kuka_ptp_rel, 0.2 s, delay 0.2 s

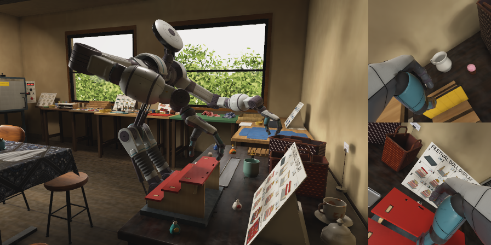R joints 77 99 -75 116 58 -36 36, 550 -586 212, 1 -8 -100, 100 0 1, 98, tips 22 -1 153, 30 117 154, 6 117 155. L joints 71 49 -54 98 37 -63 44, 819 279 169, 7 -1 -100, -100 1 -7, 24, tips 21 -36 153, 30 -80 155, 6 -81 154. Torso joints 470. Base. Camera 802 -1536 496, -34 93 -15, 94 34 1

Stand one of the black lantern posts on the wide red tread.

R: PTP_REL {A1 0.01, A2 0.04, A3 0.00, A4 0.06, A5 -0.04, A6 -0.01, A7 0.04}
R: GRIP(97.9)
L: PTP_REL {A1 -0.02, A2 0.04, A3 0.02, A4 0.05, A5 0.01, A6 0.01, A7 0.01}
L: GRIP(24.4)
